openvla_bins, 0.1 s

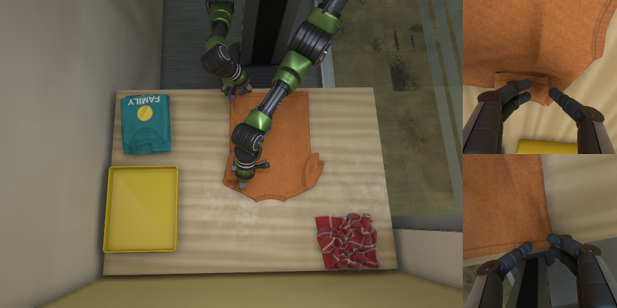R 18 -240 1137, -2 22 98, -99 -11 1, 24, tips 0 -21 145, 12 20 146, -12 20 146. L 28 73 1054, -11 22 97, 8 97 -22, 27, tips 0 23 146, 12 -21 147, -12 -21 147. Base. Camera 1093, 1 -22 -97

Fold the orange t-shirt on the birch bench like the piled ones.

128 128 129 128 129 127 48 128 128 128 128 128 128 128 128 128 128 128 130 128 128 128 55 128 128 128 128 128 128 128 128 128 128 128 128
